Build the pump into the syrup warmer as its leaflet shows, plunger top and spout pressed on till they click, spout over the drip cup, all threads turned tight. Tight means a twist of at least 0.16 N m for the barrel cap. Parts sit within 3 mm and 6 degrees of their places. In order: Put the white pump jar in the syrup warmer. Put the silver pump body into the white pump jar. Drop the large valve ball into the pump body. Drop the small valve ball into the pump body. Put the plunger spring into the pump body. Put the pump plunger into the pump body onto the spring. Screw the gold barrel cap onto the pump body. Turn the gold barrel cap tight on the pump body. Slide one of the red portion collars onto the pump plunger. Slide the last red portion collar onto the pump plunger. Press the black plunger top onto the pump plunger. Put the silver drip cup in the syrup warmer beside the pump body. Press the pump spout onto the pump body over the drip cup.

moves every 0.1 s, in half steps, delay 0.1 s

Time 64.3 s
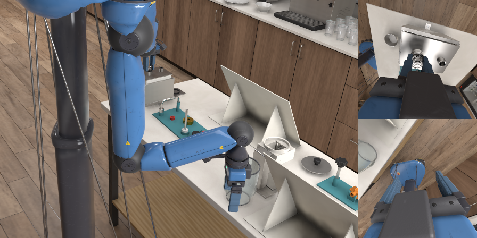C530 R551723520500600500502500400094e474686518 L475726765500600500578500563027e473664685

hold
hold
hold
hold
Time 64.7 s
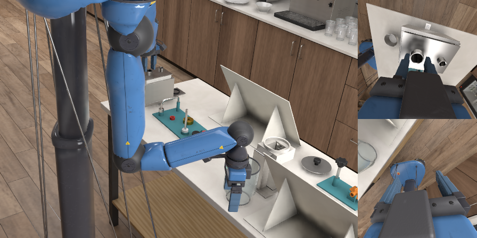C530 R551723520500600500502500400094e474686518 L475726765500600501578500563040e473664685

hold
L503488493500500500488
L509476482
L524482458498492499500
L537492435498486499500
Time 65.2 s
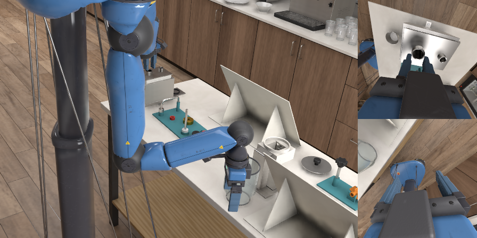C530 R551723520500600500502500400094e474686518 L476723763500600501577500564028e473666683

L547502420499484502500
L549506414499484502500
L549508414500484500500
L549510414498482499500
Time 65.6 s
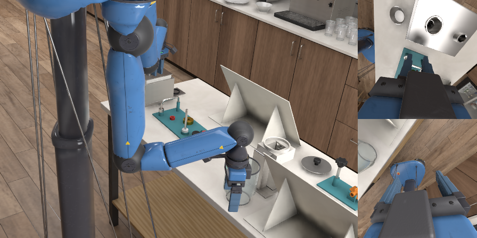C530 R551723520500600500502500400094e474686518 L487723745499600500569500572028e476676668

L550512412498482499500
L549510414500484500500
L550510412498484499500
L549508414498484499500
